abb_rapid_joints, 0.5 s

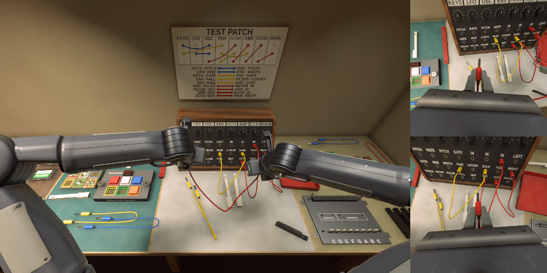R joints 52 33 74 121 99 -48 53, 478 -180 203, 52 11 -85, 20 -98 0, 12. L joints 18 37 66 111 102 -63 69, 480 43 255, 53 -10 -84, -19 -98 0, 12. Torso joints 545. Base. Head 0 42. Camera 58 -1 746, 74 0 -67, 0 -100 0
T_ROB_R: MoveAbsJ [51.7,32.6,74.4,121.0,99.2,-48.1,53.4], vmax, fine, tool0;
T_ROB_R: g_MoveTo 12.1;
T_ROB_L: MoveAbsJ [17.8,36.6,66.5,110.9,101.7,-63.2,68.8], vmax, fine, tool0;
T_ROB_L: g_MoveTo 12.0;
Set_torso [545.1];
Set_base [0.0,0.0,0.0];
Set_head [-0.1,42.0];

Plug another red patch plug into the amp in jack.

T_ROB_R: MoveAbsJ [76.6,34.6,88.5,135.7,98.7,-33.3,32.4], vmax, fine, tool0;
T_ROB_R: g_MoveTo 0.4;
T_ROB_L: MoveAbsJ [24.6,36.2,67.9,132.0,83.3,-49.4,79.1], vmax, fine, tool0;
T_ROB_L: g_MoveTo 0.0;
Set_base [0.2,0.0,0.0];
Set_head [-0.2,42.0];
